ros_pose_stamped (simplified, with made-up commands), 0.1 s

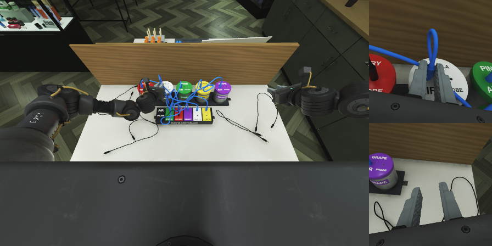R 513 -419 270, 80 0 -60, 19 -95 26, 28. L 658 146 151, 92 -20 -33, -21 -98 0, 12. Base. Head 0 63. Camera 108 0 707, 46 0 -89, 0 -100 0
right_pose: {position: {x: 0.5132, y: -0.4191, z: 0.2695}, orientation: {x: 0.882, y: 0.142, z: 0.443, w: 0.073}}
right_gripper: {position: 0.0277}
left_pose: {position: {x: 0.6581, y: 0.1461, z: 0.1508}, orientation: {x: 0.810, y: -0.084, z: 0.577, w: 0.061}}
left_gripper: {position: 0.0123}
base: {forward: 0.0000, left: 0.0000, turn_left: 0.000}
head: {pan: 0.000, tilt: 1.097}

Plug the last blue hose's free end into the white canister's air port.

right_pose: {position: {x: 0.5123, y: -0.4191, z: 0.2687}, orientation: {x: 0.882, y: 0.142, z: 0.443, w: 0.073}}
left_pose: {position: {x: 0.6583, y: 0.1460, z: 0.1311}, orientation: {x: 0.820, y: -0.092, z: 0.562, w: 0.058}}
left_gripper: {position: 0.0000}
